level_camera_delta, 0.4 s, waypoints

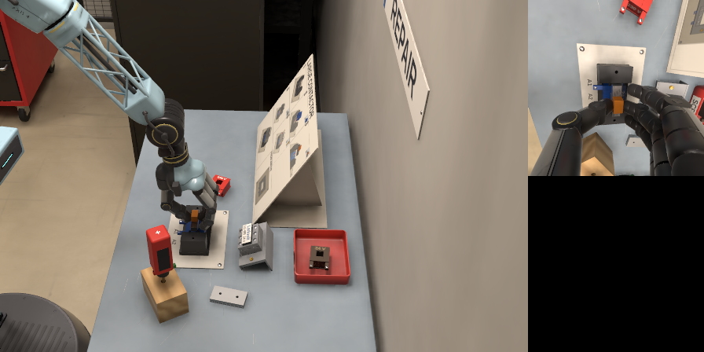R -159 1098 1118, 15 99 0, 99 -15 -4, 11, tips 0 -16 175, 30 27 178, 0 18 176, -30 27 178. Base. Camera 1186, 1 66 75, 100 -1 0

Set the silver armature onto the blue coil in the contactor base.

R500510500500500499489t500512495i500500500m500488496r500500500 B500500500
